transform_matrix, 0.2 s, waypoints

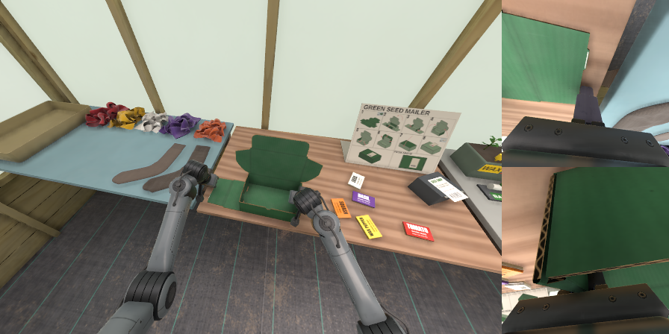R 664 -177 31, 59 -11 -80, 18 98 0, 13. L 723 218 17, 41 -4 -91, 19 98 4, 0. Base. Camera 240 5 673, 68 4 -74, 6 -100 0
right matrix: -0.785 0.179 0.593 0.664 0.144 0.984 -0.107 -0.177 -0.602 0.002 -0.798 0.031; gripper: 0.013
left matrix: -0.893 0.186 0.411 0.723 0.186 0.982 -0.041 0.218 -0.411 0.040 -0.911 0.017; gripper: 0.000
base: 0.000 0.000 0.000

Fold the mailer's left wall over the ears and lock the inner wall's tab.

right matrix: -0.785 0.180 0.593 0.662 0.143 0.984 -0.109 -0.178 -0.603 -0.001 -0.798 0.018; gripper: 0.000
left matrix: -0.894 0.190 0.407 0.719 0.188 0.981 -0.047 0.209 -0.408 0.035 -0.912 0.013
